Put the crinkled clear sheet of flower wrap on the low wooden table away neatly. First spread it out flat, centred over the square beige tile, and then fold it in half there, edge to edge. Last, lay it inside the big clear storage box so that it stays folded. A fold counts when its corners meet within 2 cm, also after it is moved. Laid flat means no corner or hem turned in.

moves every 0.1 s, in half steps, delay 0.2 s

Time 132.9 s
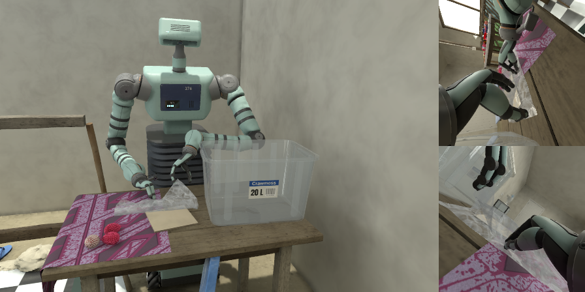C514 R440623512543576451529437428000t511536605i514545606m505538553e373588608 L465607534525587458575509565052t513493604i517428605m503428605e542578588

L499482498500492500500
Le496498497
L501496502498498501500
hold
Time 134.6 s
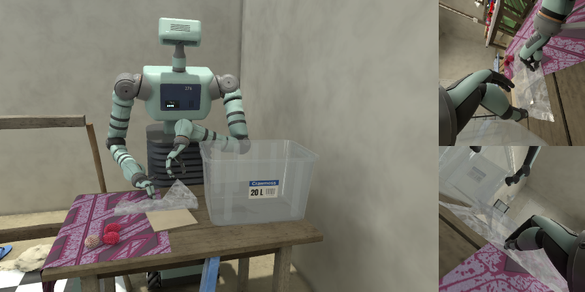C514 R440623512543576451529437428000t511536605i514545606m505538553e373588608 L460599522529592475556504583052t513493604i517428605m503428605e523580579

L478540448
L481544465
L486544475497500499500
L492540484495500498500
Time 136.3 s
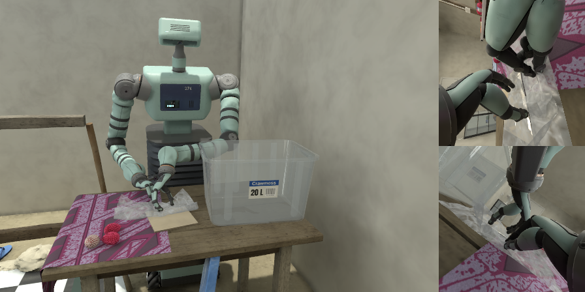C514 R440623512543576451529437428000t511536605i514545606m505538553e373588608 L453621500538587470554505584052t513493604i518429605m503428605e513574571

L504500480494498492500e491486485
L505500478494498492500i499498500
L509500476493500490500
L512500479491500491500
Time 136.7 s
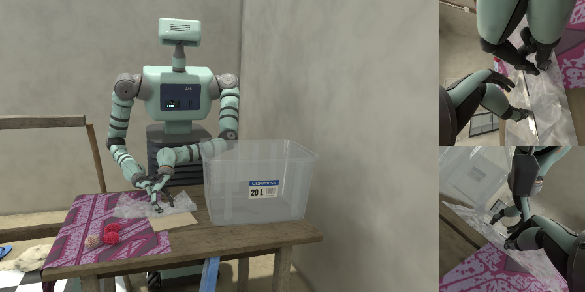C514 R440623512543576451529437428000t511536605i514545606m505538553e373588608 L454621497543584467554505584052t513493604i518429605m503428605e511572568

L519500489494498492500i499498500
L523500498495498494500
L528500507496498495500
L529498511496496495500t500499500
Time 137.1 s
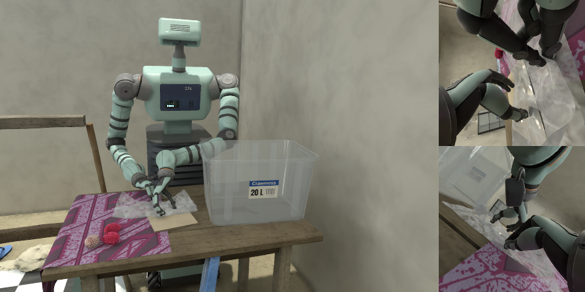C514 R440623512543576451529437428000t511536605i514545606m505538553e373588608 L458621493549579463554506584053t513493604i517427605m503428605e511571568

L530498512497496495500t500499500
L530498512497498495500
L530498512496498497500i501501500
L530498512496496497500i501502500
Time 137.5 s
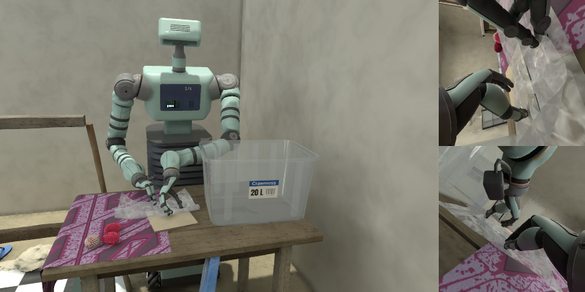C514 R440623512543576451529437428000t511536605i514545606m505538553e373588608 L464621496552577463552506585052t513492604i517427605m503428605e516574570

L530498512498498496500
L530500512498498496500e525500506
L530498512498498496500
L530498512498498496500i500502500
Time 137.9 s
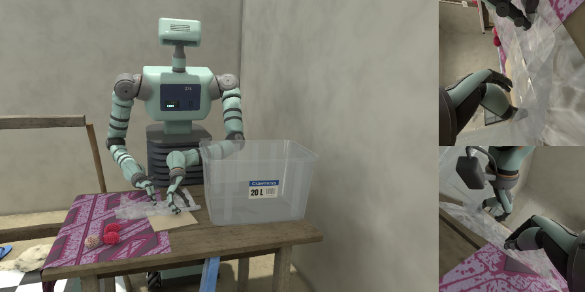C514 R440623512543576451529437428000t511536605i514545606m505538553e373588608 L470621498554575462551506586052t513492604i518428605m503428605e520575572

L525498510t500501500i500501500
L521498508499498498500
L513498505
hold
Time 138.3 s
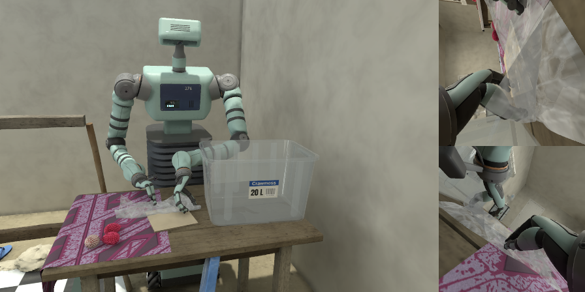C514 R440623512543576451529437428000t511536605i514545606m505538553e373588608 L477621500556573462550506587051t513493604i518429605m503428605e526576575

hold
hold
L499488503
L498478505501500502500
L496468506502502504500
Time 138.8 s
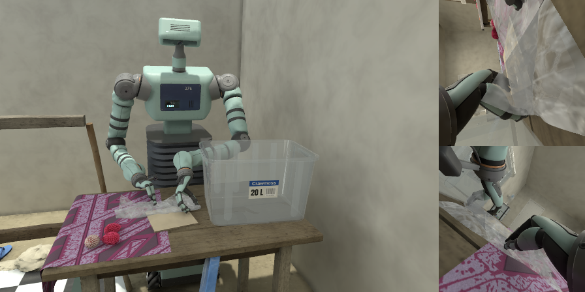C514 R440623512543576451529437428000t511536605i514545606m505538553e373588608 L477621500557573462550506587052t513493604i518429605m503428605e526576575

L495464509503502505500
L492466517502502510500
L490472522502504510500e517498503
L491482519502506508500
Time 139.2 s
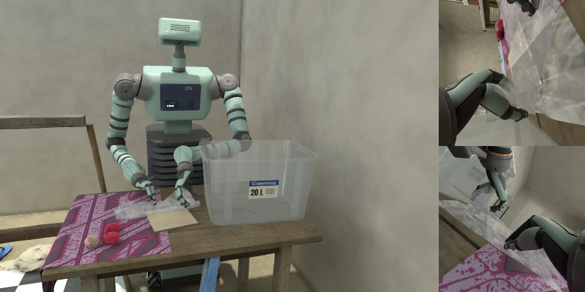C514 R440623512543576451529437428000t511536605i514545606m505538553e373588608 L476615502554576463550507586052t513493604i518429605m503428605e528576576

L492490515502504508500
hold
L499496503
hold
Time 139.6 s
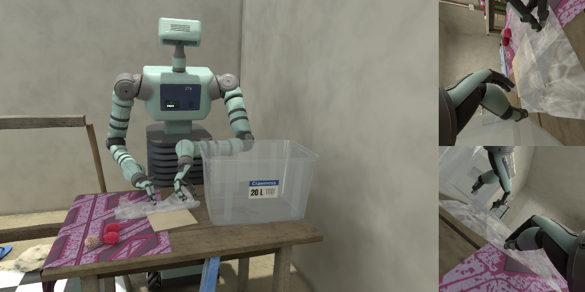C514 R440623512543576451529437428000t511536605i514545606m505538553e373588608 L474612506547580463552509585052t513493604i518429605m503428605e531576577

hold
L498496510
L494494520
L489492534502500499500
L487492544505500497500
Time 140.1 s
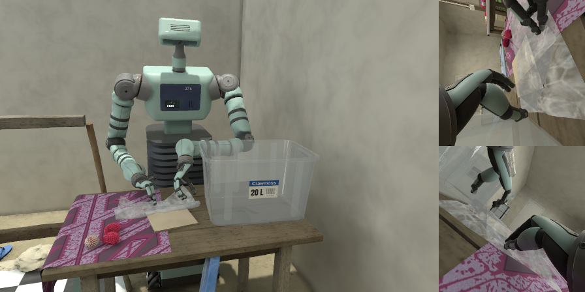C514 R440623512543576451529437428000t511536605i514545606m505538553e373588608 L473611508547580462552509585052t513493604i518429605m503428605e531577578

L491494546505500497500
L497498546506500499500
L502502543510498502500e503512521
L505504540512498503500
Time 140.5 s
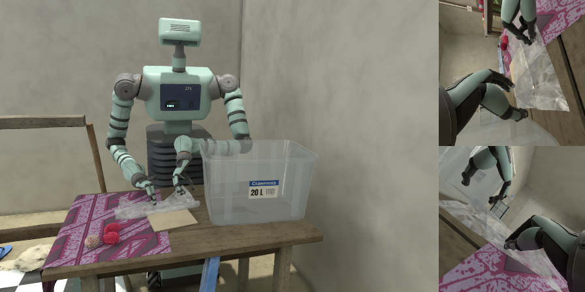C514 R440623512543576451529437428000t511536605i514545606m505538553e373588608 L471611516548580465553505585052t513493604i518429605m503428605e529580582

L506508537512498503500
L506512532511498504500
L506518528511496504500
L505520524512496503500
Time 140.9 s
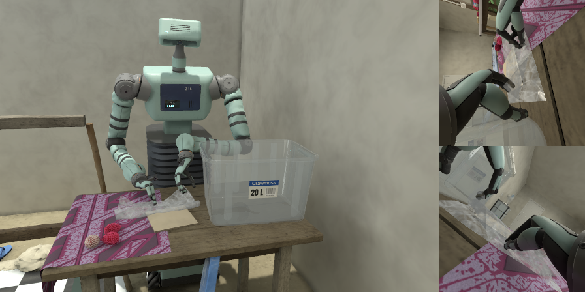C514 R440623512543576451529437428000t511536605i514545606m505538553e373588608 L473613526546585474551499586052t513493604i518429605m503428605e531583589

L504520518511498504500
L504518514508498503500
L502516510505498502500
L501514506503500501500
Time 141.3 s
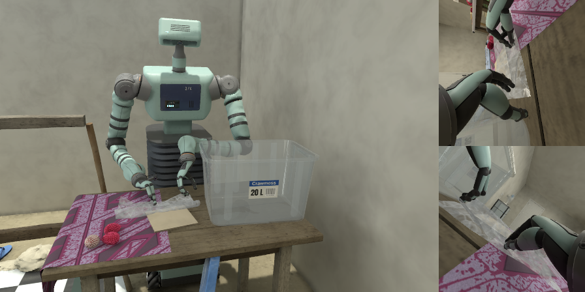C514 R440623512543576451529437428000t511536605i514545606m505538553e373588608 L474618530545588481550493587052t513493604i518429605m503428605e531584592

L502512504
L501510502
hold
L501500502
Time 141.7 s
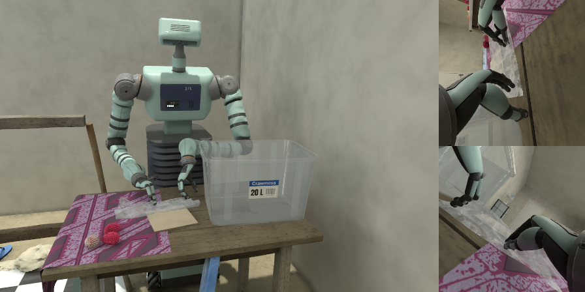C514 R440623512543576451529437428000t511536605i514545606m505538553e373588608 L474622531544588482550492586052t513493604i518429605m503428605e531585593

hold
hold
L498490501500502500500e503494492
L497482499500504500500i500499500
L496474495498508501500
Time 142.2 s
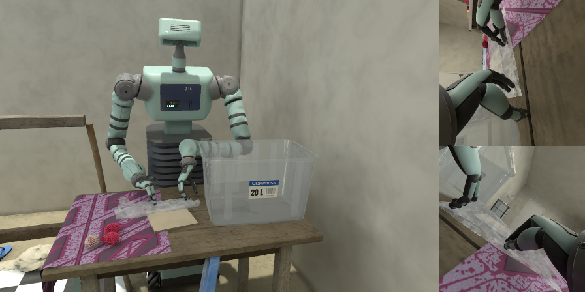C514 R440623512543576451529437428000t511536605i514545606m505538553e373588608 L474622531544588482550492586052t513493604i518429605m503428605e532584592

L494472492496512502500t500503500i500497500m500498500
L488474488493516503500t500504500i500497500m500497500
L484478485489518505500t500502500
L485482487488518503500t500503500i500497500m500496500
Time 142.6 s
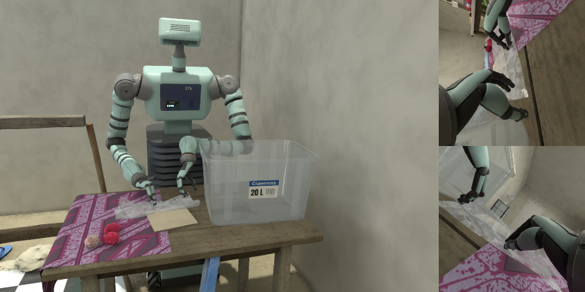C514 R440623512543576451529437428000t511536605i514545606m505538553e373588608 L473617529542588477556495583054t513494604i518427605m503427605e534582589

L488486488488516503500m500498500
L490490493493512503500t500503500i500497500m500498500
L494492496496508502500
hold
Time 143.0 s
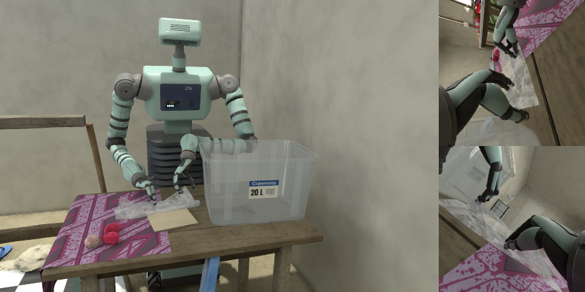C514 R440623512543576451529437428000t511536605i514545606m505538553e373588608 L469614526536587465566503575061t513497604i518424605m503424605e537579586

hold
hold
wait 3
L501496497498504501500t500501500m500499500
L503494492497508499500t500503500i500498500m500497500
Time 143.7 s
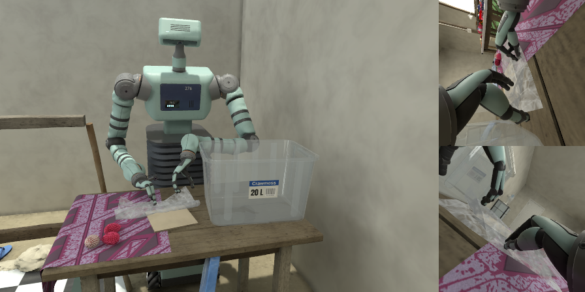C514 R440623512543576451529437428000t511536605i514545606m505538553e373588608 L469613525535586464568504573063t513499604i518422605m503423605e538579586

L504490485496512495500i500497500
L505486478492518493500e523470469
L505486473489526492500t500503500i500496500m501496500
L501488469488530493500i500498500m501497500
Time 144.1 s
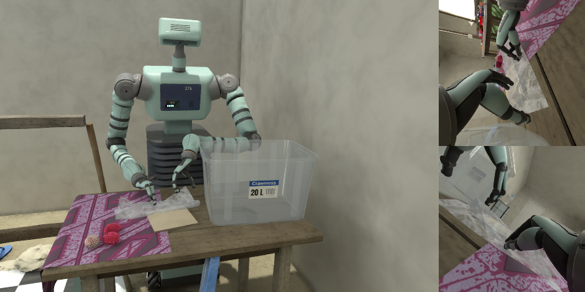C514 R440623512543576451529437428000t511536605i514545606m505538553e373588608 L469612522533584457575504566069t513501604i518420605m503420605e541575582

L491496471487530491500t500504500i500496500m500496500
L485502476487528491500i500498500
L481506482489526494500t500503500i499497500m500497500
L481512491489522496500
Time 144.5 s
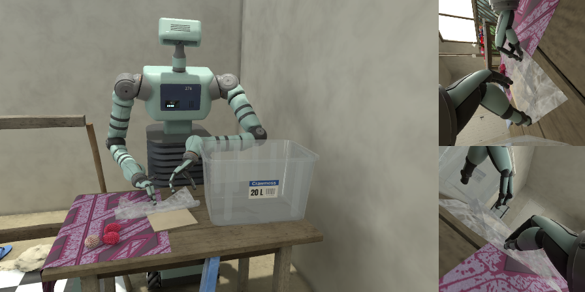C514 R440623512543576451529437428000t511536605i514545606m505538553e373588608 L468611515528577442588504548077t512506604i518415605m503416605e545568575

L483518501492516497500
L485522511496510497500m500499500
L487522515497508499500
L489522514498506501500
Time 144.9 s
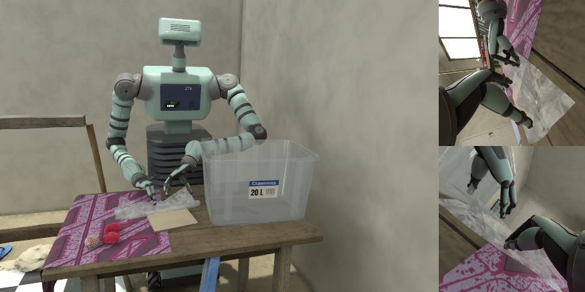C514 R440623512543576451529437428000t511536605i514545606m505538553e373588608 L464614514522573435593504537080t512507604i517414605m504414605e544567574

L494520511
L495514509500502500500
L496512506
L497514504e496502500
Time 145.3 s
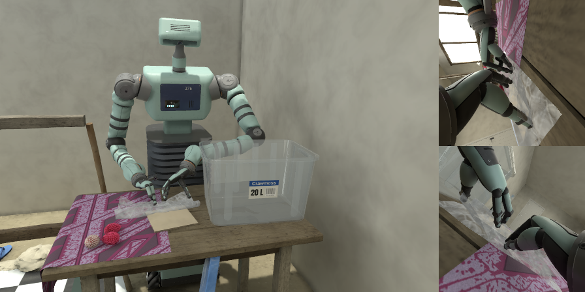C514 R440623512543576451529437428000t511536605i514545606m505538553e373588608 L462620516520572434594504533080t512507604i517414605m504414605e542570576

L499512503e496502500
L499510503e496504502
Li501500500e498504501
hold
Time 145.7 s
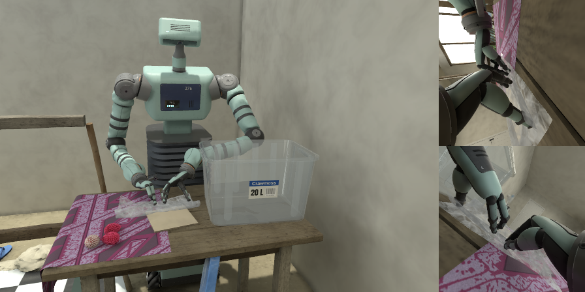C514 R440623512543576451529437428000t511536605i514545606m505538553e373588608 L461623517520572433594504533080t512507604i517414605m504414605e541571577

L501498502
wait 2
R500498500t503510497i502489496m500500502 Li501501500
R501496497t502504498i501494498m500499506
R502494495503500501500t501494499i499503499
R502492495t501498499i499500499m500499507
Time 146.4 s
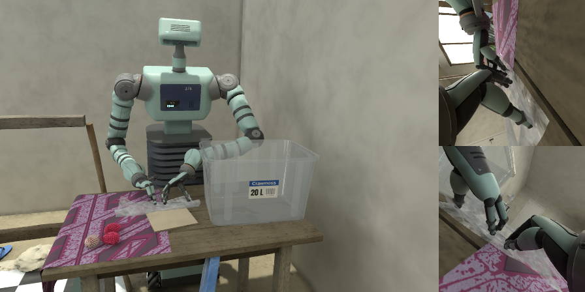C514 R440623512543576451529437428000t511536605i514545606m505538554e373588607 L461623517520572434594504533080t512507604i518415606m504414605e541571577

R503492496t502493499i499506499 Li500497499
R504492498t502491499i499510499 Li500496498
R502492499t501492500i499508500 Li500495498
R499494503t500497501i500503501 Li500495497
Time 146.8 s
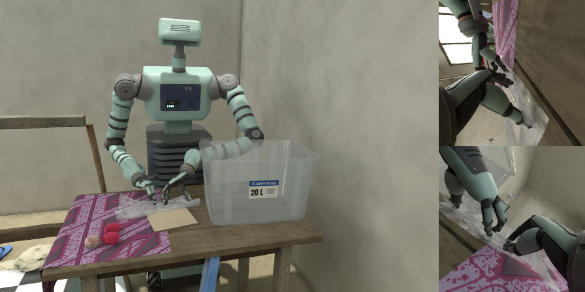C514 R441622510542577452530438427000t513531604i514547605m505536562e372589606 L461623517520572434594504533079t512507604i518417606m504414605e541571577

R496496511503500501500t500498501i500501501 Li500495497
R491494519505500502500i500501500 Li500494497
R485486525504502503500t500498500 Li501493496
R480478523504504503500t499500500i499500500 Li501492496
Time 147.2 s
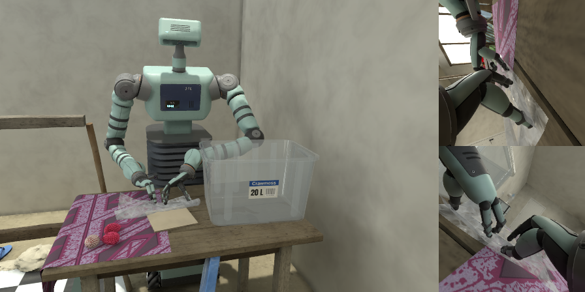C514 R440621512542578453530439427007t513526605i513553605m505536562e370588607 L461623517520572434594504533080t512507604i518416606m504414605e541571577

R474460501501508502500 Li501496497
R472444478499512503500t500502499i500498500 Li500502501
R474442459497518504500t500505499i500497499e502504481 Li499505503
R475446447495522504500t500502500i500498500e522512476
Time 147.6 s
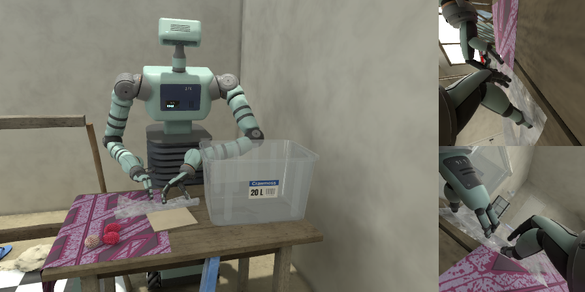C514 R435615513538579452528441424007t513525605i513554605m505536562e367586610 L461623517520572434594504533080t512507604i518409602m504414605e541571577

R476450443496526506500t500503499i500497499
R476456443496528506500t500499500i500500501
R476468443497528508500e544518466
R478480448499526507500e529514458
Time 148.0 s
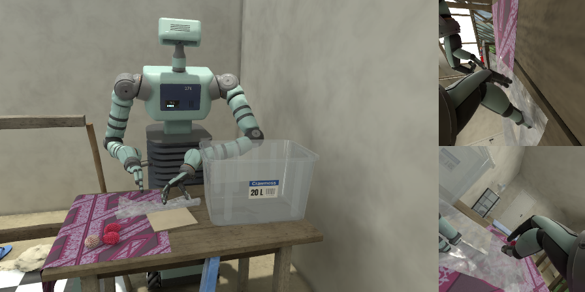C514 R429604501527579445516440422002t513529604i513551605m505536562e374589605 L461623517520572434594504533080t512507604i517413605m504414605e541571577

R482486462498520505500e520508467
R490490478499514503500e512504479
R496494491
R499496498498502501500
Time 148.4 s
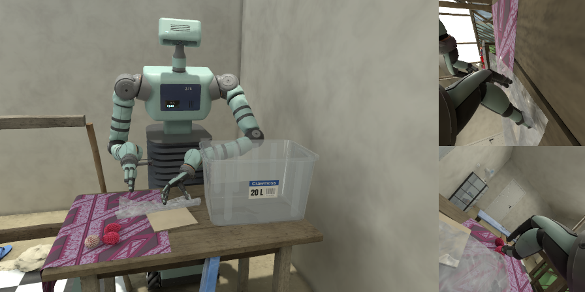C514 R424600491514580441506440420004t513527604i513552606m505536562e378591598 L461623517520572434594504533080t512507604i517414605m504414605e541571577

hold
hold
R495508503498502501500i500499499
R488520503497504499500t500501500i500498499e494500507
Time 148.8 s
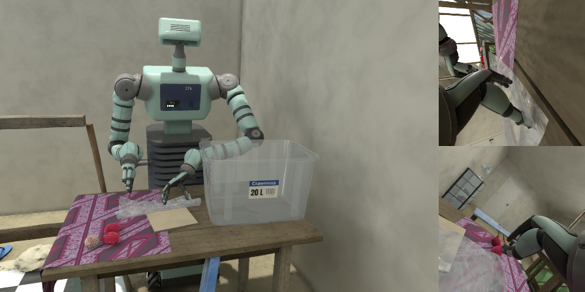C514 R424600490512579440504440420004t513527604i513552606m505536562e379591597 L461623517520572434594504533080t512507604i517414605m504414605e541571577

R485530505496506500500t500502500i500495499e490498507
R482538504496506500500t500506498i501492498m500500498e493498510
R485536500t500499500i500501500m500500501e502500508
R490530498498502501500t500503499i500498499m500501500e499500498 L501500502
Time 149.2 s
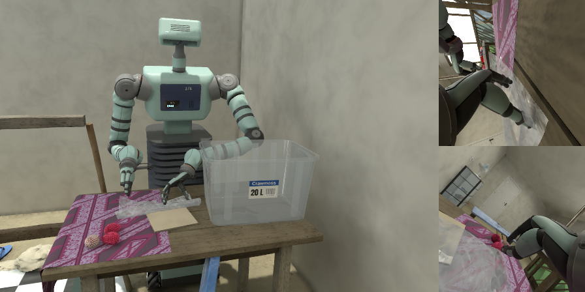C514 R421605491511578439502438422002t513528604i513550605m505536562e378591599 L461623517520572434594504533080t512507604i517414605m504414605e541571577

R496528495t500498501i499504501m500500501e495500489
R498526492t500500501i500500501e500500487
R501522488t501503499i501496499m500500498e507502486
R503516483t501509497i502490497m500500497
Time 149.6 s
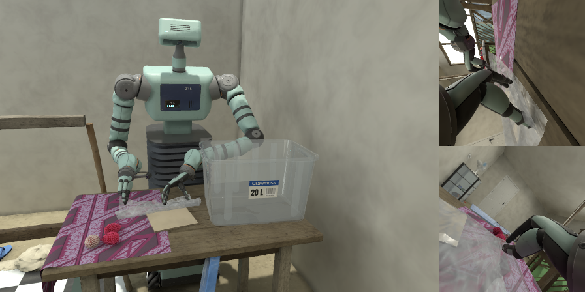C514 R419613490509577437501437423000t513530604i513548605m505537562e377591599 L461623517520572434594504533080t512507604i517414605m504414605e541571577

R504510480t500499501i500503501m500500501 Li501501500
R506508480i499506502
R508508479
R507506477e503502468
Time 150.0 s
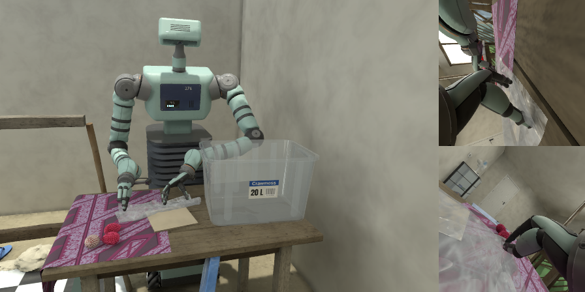C514 R419617486509577437501437423000t513533603i515544604m505537560e379591596 L461623517520572434594504533080t512507604i517414605m504414605e541571577

R506506480e495500467
R505506482e498500472
R505506482e504500476
R503506483
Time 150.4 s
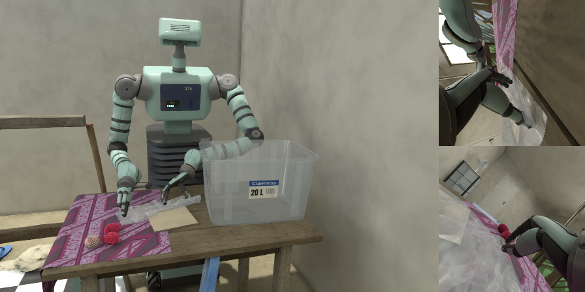C514 R421620480509577437501437422001t513529605i514549606m505537563e380592589 L461623517520572434594504533080t512507604i518414605m504414605e541571577

R503506488
R501506493
Rt500500499
hold
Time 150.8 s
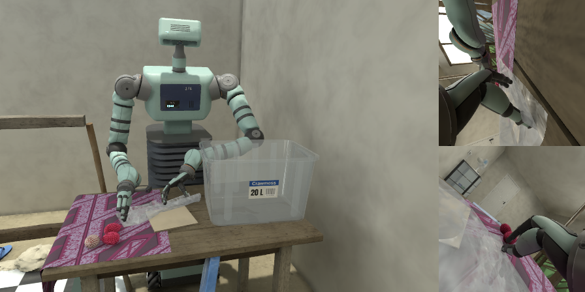C514 R422621477509577437501437422001t513529605i514549606m505537563e381592587 L462623517520572434594504533080t512507604i518414605m504414605e541571577

Lt501500500
Rt499498500
hold
L500496500
R500498500 L500488500500498500500t501501500
R500500500 L501478502
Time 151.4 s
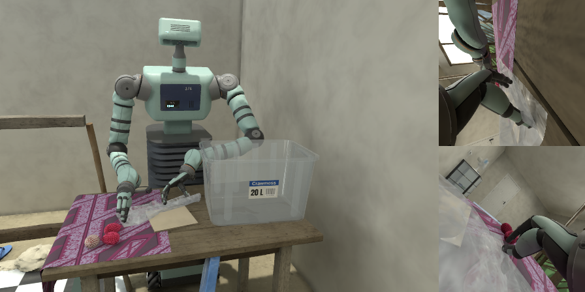C514 R422622477509577437501437422001t513529604i514549606m505537563e381592586 L461623517520572434594504533080t513507604i518414605m504414605e541571577

Rt499498501 L503470501503496501500t500501500
L504462498503492501500t499498501i500501501
L506456499504488503500m500501500
Rt499497501 L508454503506484504500i500503500m500502500e502494495
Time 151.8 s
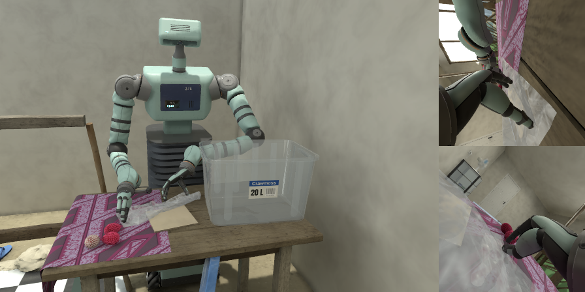C514 R422622477509577437501437422000t513530604i514549606m505537563e382592586 L462618517522573435593504536080t513508604i518414605m504414605e542570576

L509450505509480505500t500498500i499502500m500501500
L511446506509476505500t500494501i499504500m500502500
L511448506509476505500t500497500i500502500m500504500
Rt499496502 L510456507508480503500t500497501m500502500
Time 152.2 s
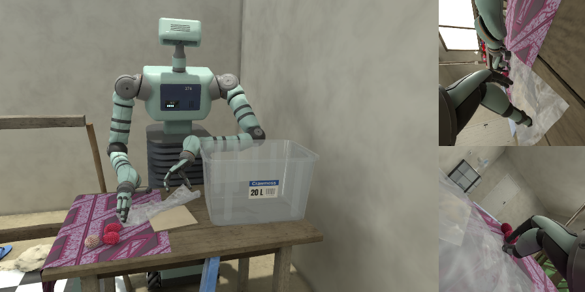C514 R422622477509577437501437422000t513530604i514549606m505537563e382592586 L464607518528578444587505550075t513504605i517418606m504415605e542570576

L507470506505486502500t500501500m500501500
L505480502503490501500t500499500
Rt499495501 Lt500495500i500503500m500502500
L498494501t500490501i500506501m500504500
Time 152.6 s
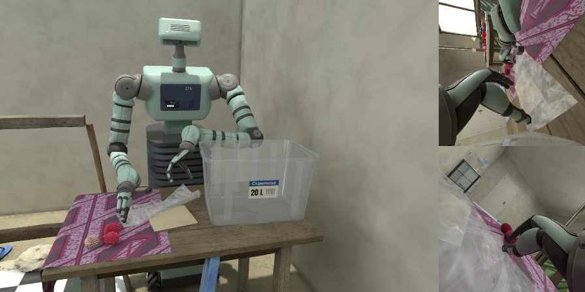C514 R422622477509577437501437422000t513530605i514549606m505537563e382592586 L466601519532581451580504560071t513502605i518419606m504418605e540572577

Lt500502499i500499500m500501500
Rt499494500
hold
hold
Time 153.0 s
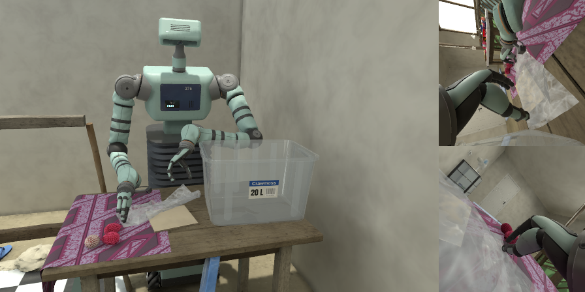C514 R422622477509577437501437422000t513530605i514549606m505537563e382592586 L466600519533581451580504560067t513500605i518421606m504420605e540572577

R503490501500502500500t499493501i499501500 L501488497499498503500
R507478501t499491501i499503500 L500472496499496503500
R514464502502504499500 L499452489498492505500e492492484
R519456507502506499500t501499500i500503500 L500430482497488508500e485488478
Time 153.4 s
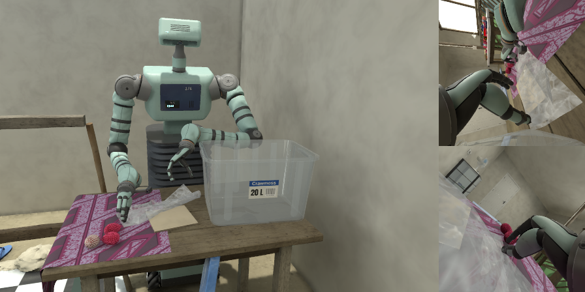C514 R423620477509577437500437422006t512525605i513550606m505537563e382592586 L466598518532581452579505561070t513502604i518419606m504419605e539572576

R529454511503504501500t501499500i500505500e507500490 L501410478498484510500e475488474
R540456514503502501500t501502500i500503500e503498483 L499394474496482511500e466488470
R554456521504502500500t501496500i500507500e510500478 L500390471496480511500e457486465
R569450525508502498500t500500499i499502500e523500474 L503388472496480511500e454480464
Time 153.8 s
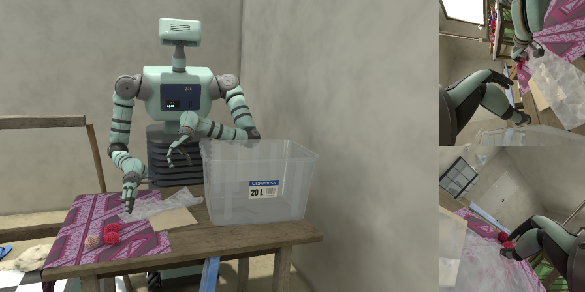C514 R429611478507579439498439421011t512522605i513555606m505537563e383592585 L466579513532583454571512570070t513502604i518419606m504419605e534570571

R571444524517498499500t500494500i500506500e526498461 L517390474495480513500e465478468
R567444521526494499500t500499500i500501500e529494449 L536396477496482515500
R559448519531492501500t500494500i500506500e529492440 L560410483494484516500
R549450515533490500500t500499500i500501500e529488435 L583428490493486514500
